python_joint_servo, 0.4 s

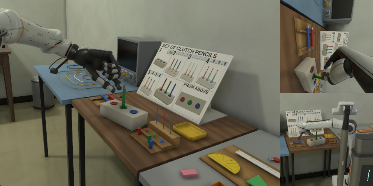R joints -69 8 95 -93 92 7, 463 383 118, 47 -65 -60, 83 55 5, 3, tips 21 49 177, 22 84 178, 9 61 104, -14 58 90, -30 54 82. Torso joints 162. Camera 249 -454 388, 34 89 -32, 94 -34 6
arm.servo_j([-1.206, 0.139, 1.650, -1.618, 1.597, 0.122])
arm.gripper.move(0.003)
arm.move_thumb(0.021, 0.049, 0.177)
arm.move_index(0.022, 0.084, 0.178)
arm.move_middle(0.009, 0.061, 0.104)
arm.move_ring(-0.014, 0.058, 0.090)
arm.move_little(-0.030, 0.054, 0.082)
torso.move(0.162)

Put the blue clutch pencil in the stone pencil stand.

arm.servo_j([-1.141, 0.175, 1.500, -1.371, 1.561, 0.178])
arm.move_middle(0.009, 0.062, 0.105)
arm.move_ring(-0.014, 0.057, 0.094)
arm.move_little(-0.030, 0.055, 0.084)
